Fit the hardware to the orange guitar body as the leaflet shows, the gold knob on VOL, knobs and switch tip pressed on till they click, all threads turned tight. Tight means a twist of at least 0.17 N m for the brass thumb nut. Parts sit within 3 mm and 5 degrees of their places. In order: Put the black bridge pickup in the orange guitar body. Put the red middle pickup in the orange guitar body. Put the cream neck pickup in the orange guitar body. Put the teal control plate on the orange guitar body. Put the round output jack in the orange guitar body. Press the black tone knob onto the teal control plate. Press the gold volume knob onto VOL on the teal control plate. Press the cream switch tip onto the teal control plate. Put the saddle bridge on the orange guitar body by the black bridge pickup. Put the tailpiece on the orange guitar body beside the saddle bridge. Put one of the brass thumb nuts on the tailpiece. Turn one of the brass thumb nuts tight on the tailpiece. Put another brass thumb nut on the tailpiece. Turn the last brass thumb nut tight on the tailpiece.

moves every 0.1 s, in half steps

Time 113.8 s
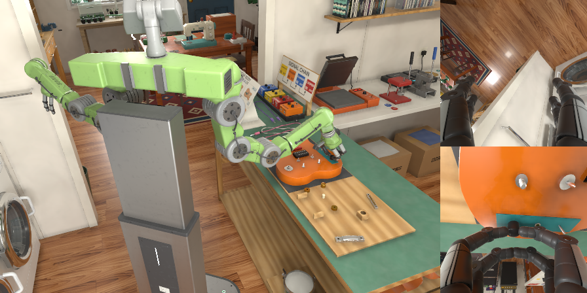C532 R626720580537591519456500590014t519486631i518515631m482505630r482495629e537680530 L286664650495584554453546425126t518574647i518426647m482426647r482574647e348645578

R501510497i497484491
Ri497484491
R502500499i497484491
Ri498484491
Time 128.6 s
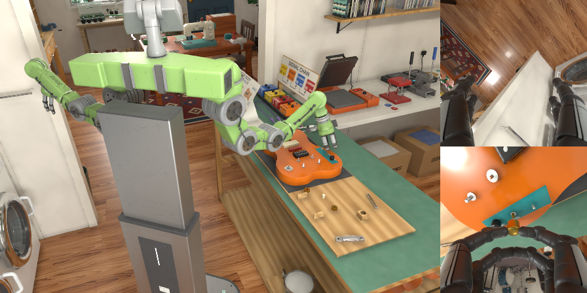C532 R623713587536593492521500598014t519485631i518515631m482506631r482495631e542671544 L287664650495584554453546425126t518574647i518426647m482426647r482574647e348645578

R501504497
R501508497
R501510497
R501510497
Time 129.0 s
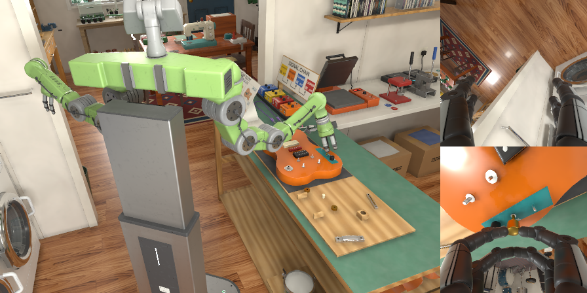C532 R623715587536593492521501598014t519485631i518515631m482506631r482495631e542672544 L287664650495584554453546425126t518574647i518426647m482426647r482574647e348645578

R501510497
R501510497
R501510497
R501510497
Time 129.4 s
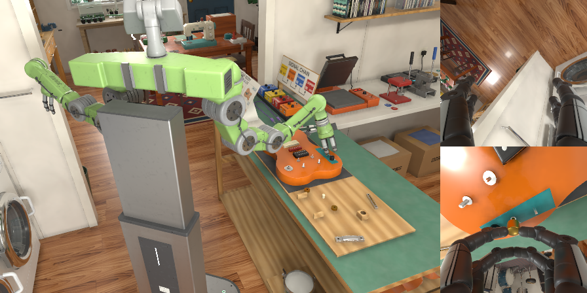C532 R623717587536593492521500598014t519485631i518515631m482506631r482495631e542672543 L287664650495584554453546425126t518574647i518426647m482426647r482574647e348645578

R501512497
R501512497
R501510497
R501510497
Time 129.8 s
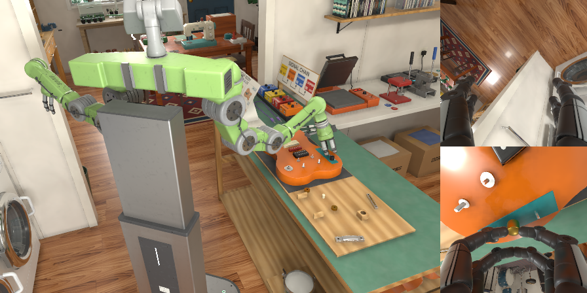C532 R623720587536593492521501598014t519485631i518515631m482506631r482495631e542673543 L287664650495584554453545425126t518574647i518426647m482426647r482574647e348645578

R501508497
hold
hold
hold
R501508497t500514491i501478485m500479484r500520484
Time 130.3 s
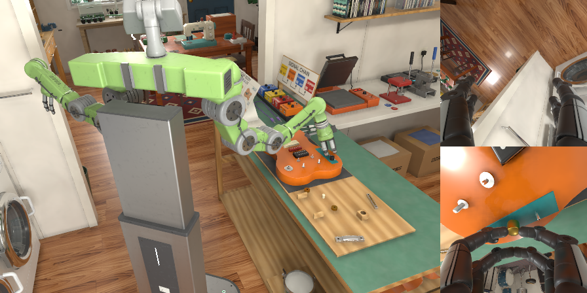C532 R623720587536593492521500598014t519485631i518515631m482506631r482495631e542673543 L286664650495584554453546425126t518574647i518426647m482426647r482574647e348645578

R501512497t500517489i501474481m500476480r500524480
R501516497i501474481m500475480
R500520496t499517489m500476481
R500524496i501474482
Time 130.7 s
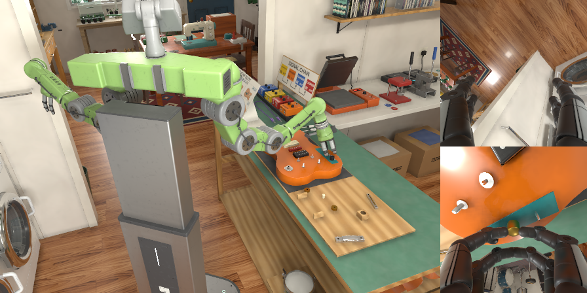C532 R623720587536593493521500598014t518485630i518515630m482505630r482495630e542674543 L286664650495584554453546425126t518574647i518426647m482426647r482574647e348645578

hold
R502514496
R502510496
R502508496
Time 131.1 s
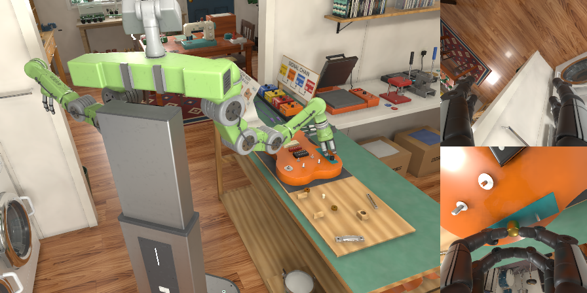C532 R623721587536593492521500598014t518485630i518515630m482505630r482495630e542674543 L286664650495584554453546425126t518574647i518426647m482426647r482574647e348645578

hold
hold
R502500499500500500500
hold
hold
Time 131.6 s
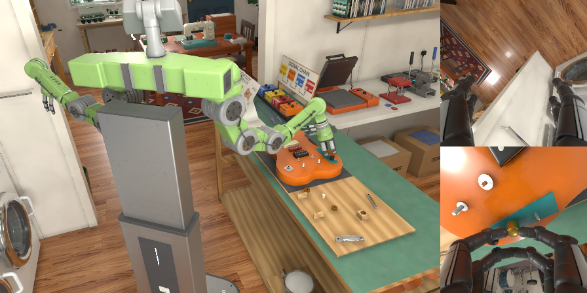C532 R623721587535593492522500598014t518485631i518515630m482505630r482495630e542674543 L287664650495584554453546425126t518574647i518426647m482426647r482574647e348645578

hold
R501500497500500500500
hold
Rm500477481r500523481
Rm500478481r500522481
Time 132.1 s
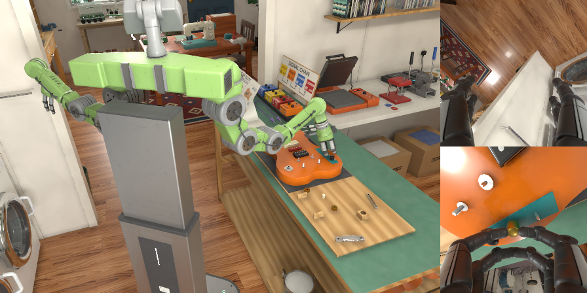C532 R623721587535593492522500598014t518485631i518515630m482505630r482495630e542674543 L287664650495584554453546425126t518574647i518426647m482426647r482574647e348645578

Ri500475483m500479482r500521482
Rt501508496i500487494m500490493r500510493
Rt500499500i500499500m500503500r500497500
Ri500501500m500504500r500496500
Rt500498500i500502500m500505500r500495500
Rt500498499i500502499m500504500r500496500
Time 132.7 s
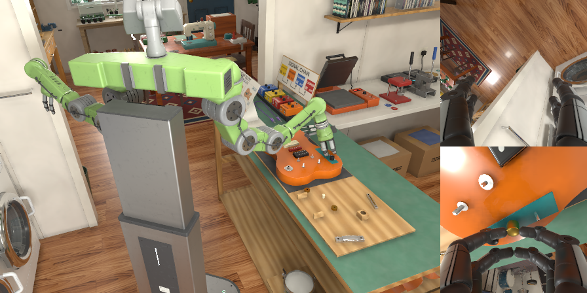C532 R623720587535593492522500598017t518483631i518516630m482509630r482491630e542674543 L286664650495584554453546425126t518574647i518426647m482426647r482574647e348645578

Rt500497500i500503500m500504501r500496501
Rt500492500i500509501m500513501r500487501
Rt500495500i500507500
Rt500499500i500503500r500491500
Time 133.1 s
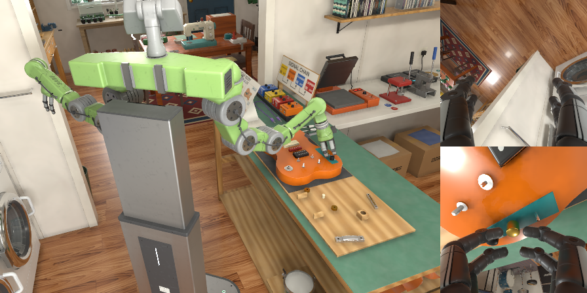C532 R623721587535593492522500598031t518477631i518523631m482519631r482481631e542674543 L287664650495584554453545425126t518574647i518426647m482426647r482574647e348645578

Ri500499500
Rt501502500i500498500m500501500r500499500
hold
hold
R501498497
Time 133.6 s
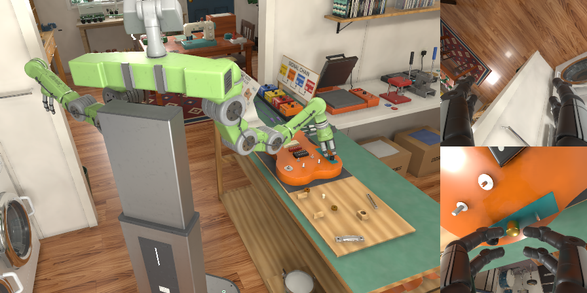C532 R623721587535593492522500598027t519479631i518522630m482523631r482477631e542674543 L287664650495584554453546425126t518574647i518426647m482426647r482574647e348645578

R501490497500498500500m500499500r500501500
R500480493t500503498i500494497m500493497r500507497
R496472474500498500500t500501500i500498500m500498500r500502500
R487468452500496500500t500502499i500497499m500497499r500503499
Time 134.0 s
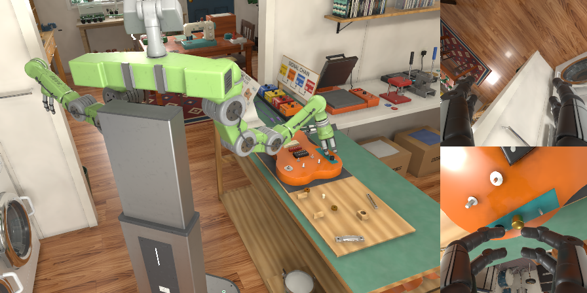C532 R622716584536593493520500598023t519480630i518519629m482519630r482481630e541674542 L287664650495584554453545425126t518574647i518426647m482426647r482574647e348645578

R479476426500494500500t500507497i500490496m500490496r500510496
R474486406500490500500t500499501i500501501m500500501r500500501
R473494395500488500500t500502500i500495499m500495499r500505499
R474498394498488501500t500498502i500504503m500504503r500496503
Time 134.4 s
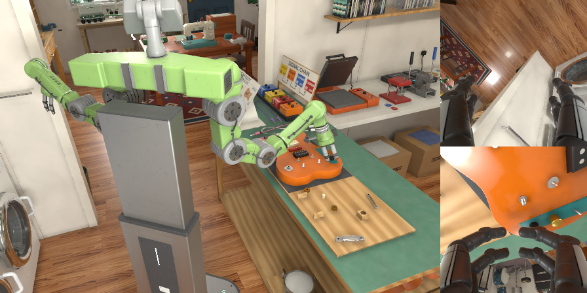C532 R616713564537593497512499599016t519483629i518515629m482514629r482486629e533680529 L286664650495584554453546425126t518574647i518426647m482426647r482574647e348645578

R474500394498486501500
R475502396498486501500
R473506395498486501500
R471512396497486499500
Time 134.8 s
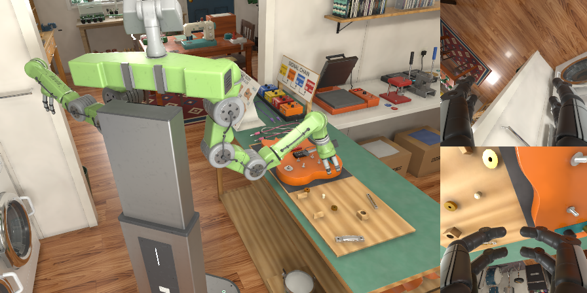C532 R610713542538593500501499600020t519482630i518518630m482518631r482482631e522685517 L287664650495584554453546425126t518574647i518426647m482426647r482574647e348645578

R469526405498488501500
R471538417498490501500
R479546441498494501500
R488544468498496501500
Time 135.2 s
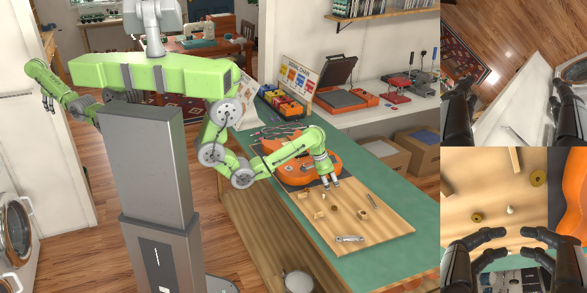C532 R605722527537593502494500600020t519482630i518518630m482518631r482482631e512689510 L286664650495584554453546425126t518574647i518426647m482426647r482574647e348645578

R495534484
R499524491
R501516497500500500500
R501512497
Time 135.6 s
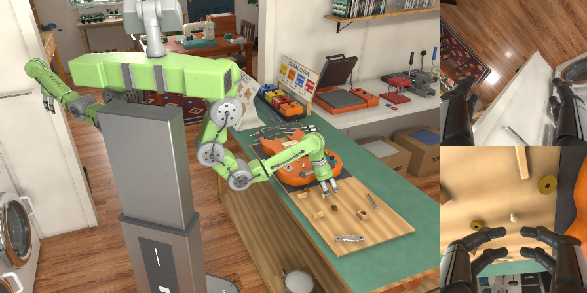C532 R604726526537593502493501600020t519482630i518518630m482518631r482482631e509691510 L287664650495584554453545425126t518574647i518426647m482426647r482574647e348645578

R501506497
hold
hold
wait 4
R502518499
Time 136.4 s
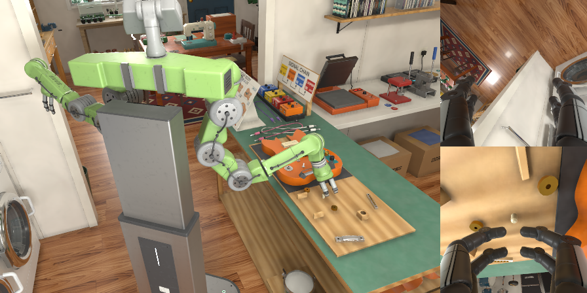C532 R604727525537593502493501600020t519482630i518518630m482518631r482482631e509691510 L286664650495584554453546425126t518574647i518426647m482426647r482574647e348645578

R502534499
R502536499503500501500
R502530499
R502520499
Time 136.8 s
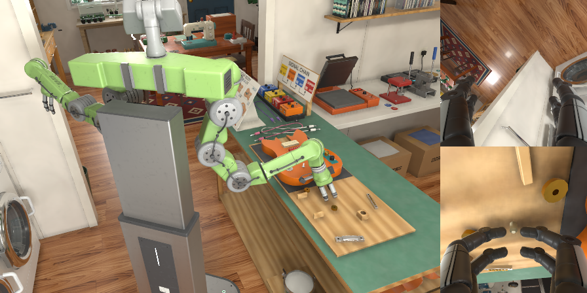C532 R604734526537593503493500600020t519482630i518518630m482518631r482482631e508693509 L286664650495584554453546425126t518574647i518426647m482426647r482574647e348645578

R501506497
hold
R499500498
hold
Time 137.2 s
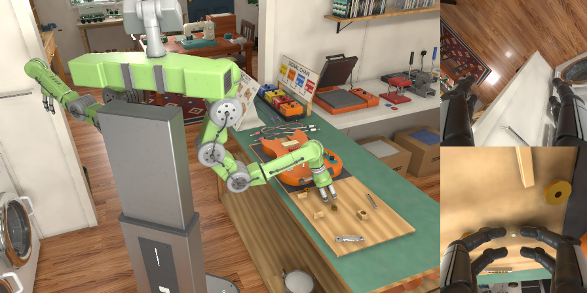C532 R604734526537593503493500600020t519482630i518518630m482518631r482482631e508693509 L286664650495584554453546425126t518574647i518426647m482426647r482574647e348645578

hold
Rt500506500i500495500m500495500r500505500
hold
Ri500495500m500495500r500505500
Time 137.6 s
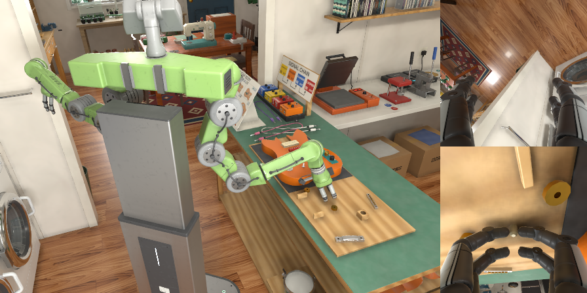C532 R604734526537593503493500600011t519487630i518514631m482514631r482486631e507693509 L286664650495584554453546425126t518574647i518426647m482426647r482574647e348645578

Rt500503500i500495500m500495500r500505500
Rt499500500i500499500m500495500r500505500
Rt500498500m500495500r500505500
Rm500495500r500506500
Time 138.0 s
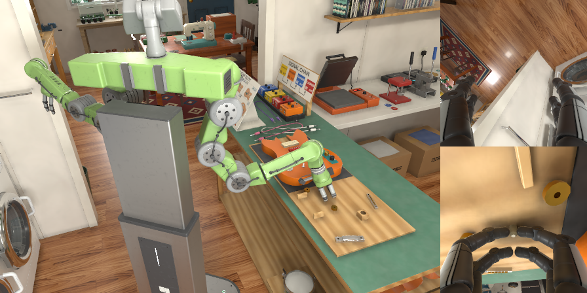C532 R604734526537593503493500600010t518487631i518513631m482509631r482491631e507693509 L286664650495584554453546425126t518574647i518426647m482426647r482574647e348645578

Rt500501499i500498499m500499499r500501499
Rt500505497i500493496m500495496r500505496
Rt500509496i500487494m500490493r500510493
Rt500509496i500487493m500489493r500511493
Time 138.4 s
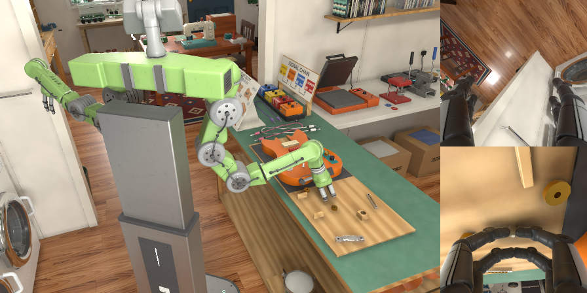C532 R604734526537593503493500600007t519488630i518511630m482506629r482494629e507693509 L286664650495584554453546425126t518574647i518426647m482426647r482574647e348645578

hold
Rm500489494r500511494
hold
Rt500506497i500492496m500493497r500507497
Rt500505497i500493497m500495497r500505497
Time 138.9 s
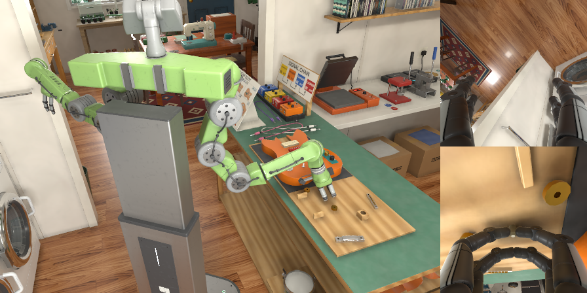C532 R604734526537593503493500600006t519488630i518511630m482506630r482494630e508693509 L286664650495584554453546425126t518574647i518426647m482426647r482574647e348645578

hold
Rm500495497
hold
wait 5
R503490498
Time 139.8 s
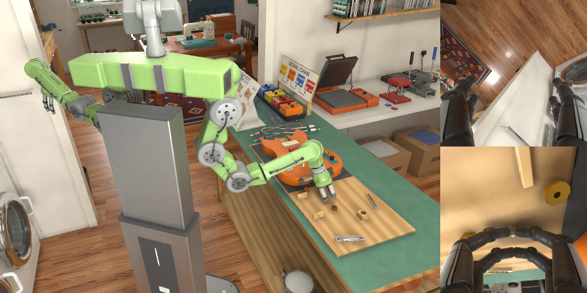C532 R604734526537593503493499600007t519488630i518511630m482506630r482494630e508693509 L286664650495584554453546425126t518574647i518426647m482426647r482574647e348645578

R502476499
R504456502
R508440509500502500500
R518430531
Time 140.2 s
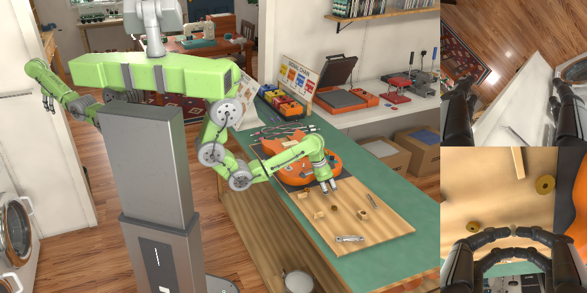C532 R605725527537593503494500600006t519489630i518511631m482506630r482494630e510691510 L286664650495584554453546425126t518574647i518426647m482426647r482574647e348645578

R526432555500504500500t500505497i500492495m500493496r500507496
R529448576500504500500i500493496m500495497r500505497
R528466590501504502500
R525482597501506502500
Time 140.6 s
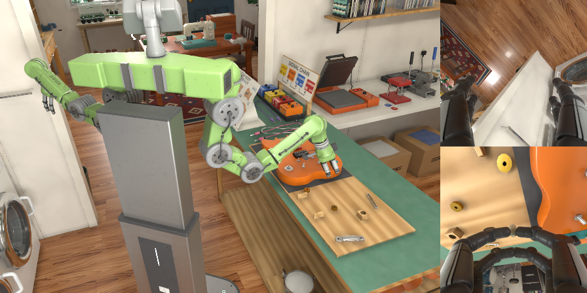C532 R610714543537593501497500600006t519489630i518511630m482506630r482494630e521686516 L286664650495584554453546425126t518574647i518426647m482426647r482574647e348645578

R522494599500506500500m500494497r500506497
R517500599502506499500t500506497i500491496m500493496r500507496
R515500600502506499500t500507496i500490495m500491495r500509495
R514500601502504499500t500508495i500488494m500490494r500510494
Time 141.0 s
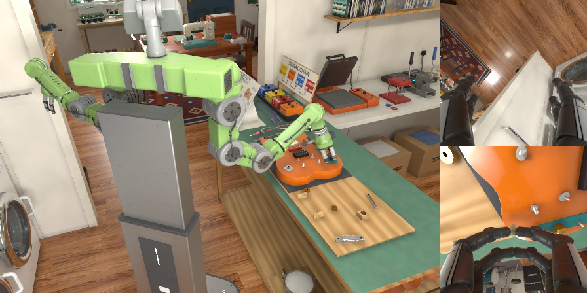C532 R614713565537593499502500600006t519489631i518511631m482506630r482494630e530682527 L287664650495584554453545425126t518574647i518426647m482426647r482574647e348645578

R515500600502504499500t500509494i500487492m500489493r500511493
R516500597503504501500t500510494i500486491m500487492r500513492
R517500590503504501500
R515502572
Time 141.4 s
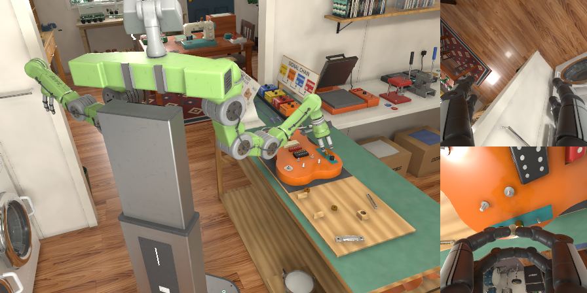C532 R617713587536593498506500600006t519489631i518511631m482506630r482494630e538676541 L287664650495584554453545425126t518574647i518426647m482426647r482574647e348645578

R512502551
R507502531502500499500
R505502520
R504502511t500508494i500488493m500489493r500511493
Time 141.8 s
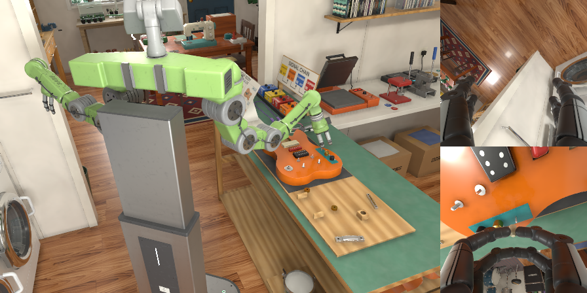C532 R618714596536593497506500600006t519489631i518511631m482506630r482494630e540672546 L287664650495584554453545425126t518574647i518426647m482426647r482574647e348645578

R504502507t500505496i500492496m500494496r500506496
R503504501502500499500t500504497i500493497m500495497r500505497
hold
hold
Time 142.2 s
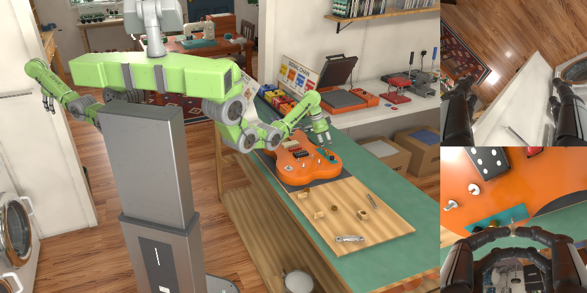C532 R619714598537593498506499600006t519489631i518510631m482506630r482494630e541672547 L287664650495584554453545425126t518574647i518426647m482426647r482574647e348645578

hold
hold
Rt499505497i500493496m500494497r500506497
hold
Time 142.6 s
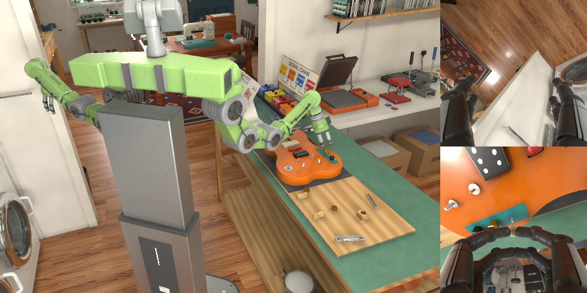C532 R619714598537593498506499600006t519489631i518510631m482506630r482494630e541672547 L286664650495584554453546425126t518574647i518426647m482426647r482574647e348645578

Ri500492495m500493496r500507496
Rt500506496
hold
hold
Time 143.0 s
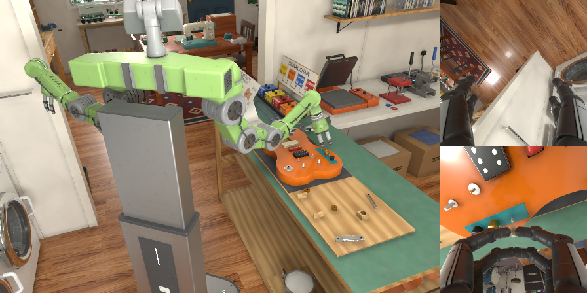C532 R619714598537593498506499600006t518489630i518510631m482506630r482494630e541672547 L287664650495584554453546425126t518574647i518426647m482426647r482574647e348645578

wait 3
R501502497
R501506497
R501510497
R501510497
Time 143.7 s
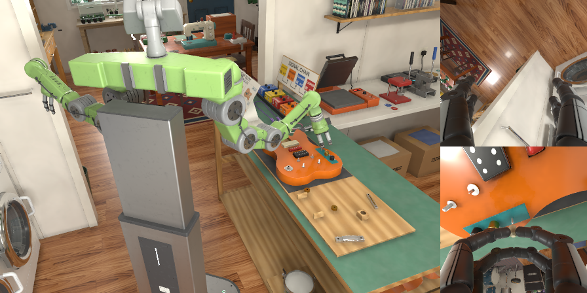C532 R619715598537593498506499600006t518489630i518510631m482506630r482494630e541673547 L286664650495584554453546425126t518574647i518426647m482426647r482574647e348645578

R501512497
R501512497
R501510497
R501510497t500505497i500492496m500494496r500506496
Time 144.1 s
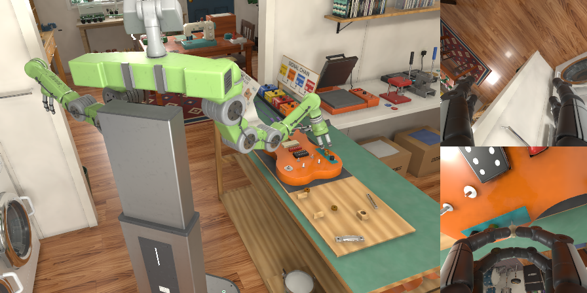C532 R619718598537593498506499600006t518489630i518511631m482506630r482494630e540673547 L286664650495584554453546425126t518574647i518426647m482426647r482574647e348645578

R501514497i500493497m500495497r500505497
R501516497i500492495m500493496r500507496
R501516497t500507496i500490494m500491495r500509495
R501498497i500488494m500490494r500510494
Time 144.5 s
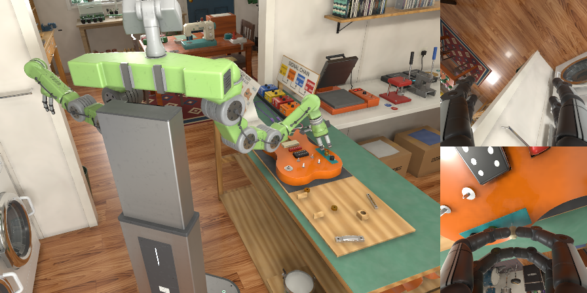C532 R619719598537593499506499600006t518489630i518511630m482506630r482494630e540674546 L286664650495584554453546425126t518574647i518426647m482426647r482574647e348645578

hold
Rt501508496
Ri499489493
hold
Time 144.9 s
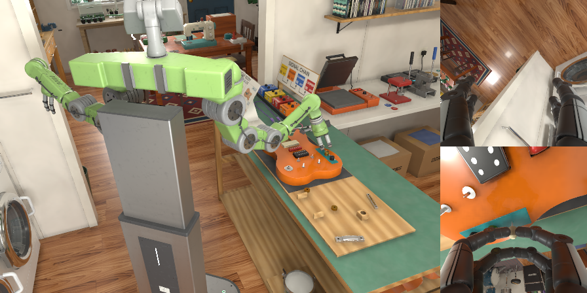C532 R619718598537593498506499600006t519489631i518510631m482506630r482494630e540673546 L287664650495584554453545425126t518574647i518426647m482426647r482574647e348645578

hold
R499496498498500489500t500505496i499492495m500494496r500506496
R499492498498500478500t500504497i499494496m500495497r500505497
R496490498499500475500t499505497i499493496m500494497r500506497
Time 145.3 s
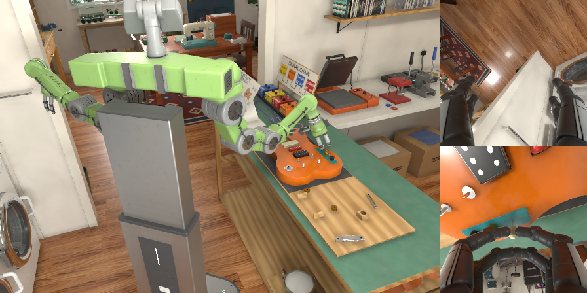C532 R619718598544590498506500600006t519488630i518510631m482506630r482494630e537676546 L287664650494584554453545425126t518574647i518426647m482426647r482574647e348645578

R493492497499500475500t499506497i499492495m500493496r500507496
R495496496500500484500t500505497i499493496m500494497r500506497
Ri499494496m500495497r500505497
hold
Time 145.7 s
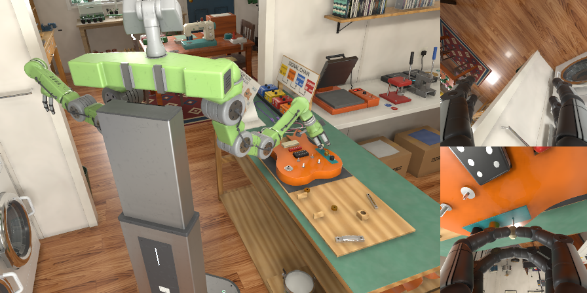C532 R618716597555584498506499600006t519489631i518510631m482506630r482494630e532680544 L286664650495584554453546425126t518574647i518426647m482426647r482574647e348645578

R502502499
Ri499494497
hold
hold
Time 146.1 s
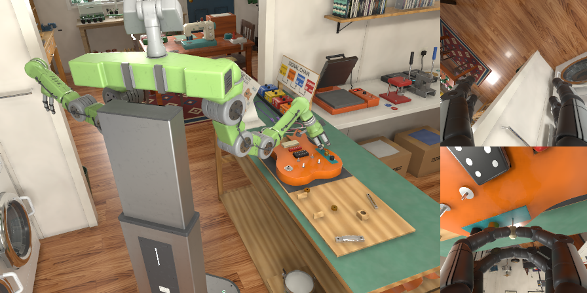C532 R618716598555584497506499600006t519489630i518511631m482506630r482494630e532680544 L287664650495584554453545425126t518574647i518426647m482426647r482574647e348645578

R501502497
R502506499
R503510498
R503512498499500498500
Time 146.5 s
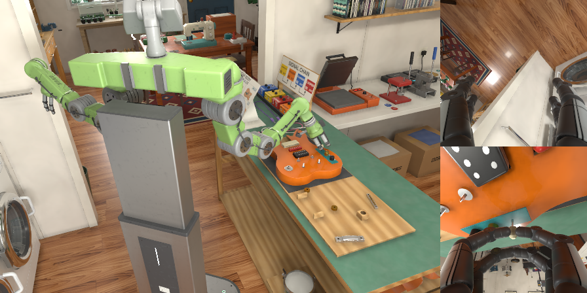C532 R618717598554584497506499600006t519489630i518511631m482506630r482494630e533680544 L286664650495584554453546425126t518574647i518426647m482426647r482574647e348645578

R502514499i499493497m500494497r500506497
R502514499t500506497i499491495m500493496r500507496
R502498499t500507497i500489494m500491495r500509495
hold
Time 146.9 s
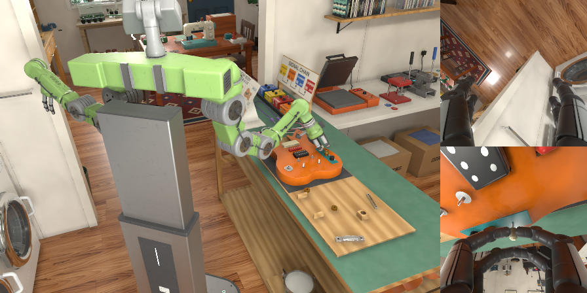C532 R618718598555583497506500600006t519489630i518510631m482506630r482494630e532680544 L286664650495584554453546425126t518574647i518426647m482426647r482574647e348645578

hold
Rt500508495
hold
hold
